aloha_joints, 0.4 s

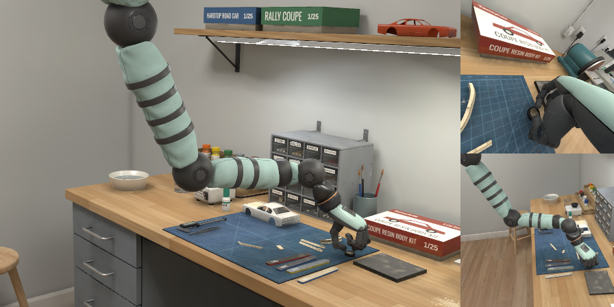R joints 13 18 75 40 -56 -3, 523 -229 14, 0 0 -100, 64 -77 0, 5, tips 16 31 108, 22 58 108, 5 43 73, -11 40 65, -27 37 59. Torso joints 481. Base. Camera -735 -1189 581, 64 74 -20, 76 -65 3
[0.226, 0.321, 1.305, 0.694, -0.969, -0.058, 0.05, 0.016, 0.031, 0.108, 0.022, 0.058, 0.108, 0.005, 0.043, 0.073, -0.011, 0.040, 0.065, -0.027, 0.037, 0.059, 0.481, 0.000, 0.000, 0.000]

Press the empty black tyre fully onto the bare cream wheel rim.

[0.227, 0.321, 1.299, 0.687, -0.964, -0.051, 0.00, 0.016, 0.036, 0.108, 0.022, 0.057, 0.109, 0.005, 0.044, 0.073, -0.011, 0.040, 0.065, -0.027, 0.037, 0.058, 0.481, 0.000, 0.000, 0.000]
